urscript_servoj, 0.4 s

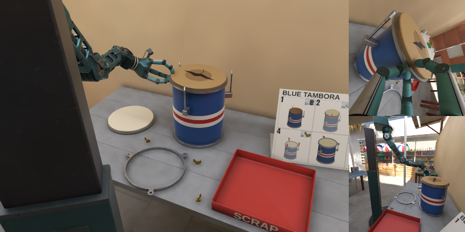R joints 19 29 55 -48 -51 148, 504 -354 294, -28 -88 -38, -88 8 47, 11, tips 0 -6 151, 25 15 152, -5 3 152. Torso joints 827. Base. Camera -603 -206 831, 82 -12 -55, -17 -98 -4
servoj([0.3276, 0.5003, 0.9592, -0.8342, -0.8938, 2.5795])
rq_move(236)
set_thumb([0.000, -0.006, 0.151])
set_index([0.025, 0.015, 0.152])
set_middle([-0.005, 0.003, 0.152])
set_torso([0.827])
set_base([0.000, 0.000, 0.0000])

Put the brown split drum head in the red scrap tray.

servoj([0.4449, 0.5059, 1.3752, -0.3696, -1.2084, 2.2071])
rq_move(210)
set_thumb([0.000, 0.021, 0.131])
set_index([-0.012, -0.008, 0.127])
set_middle([0.029, -0.016, 0.118])
set_base([0.000, 0.000, 0.0001])
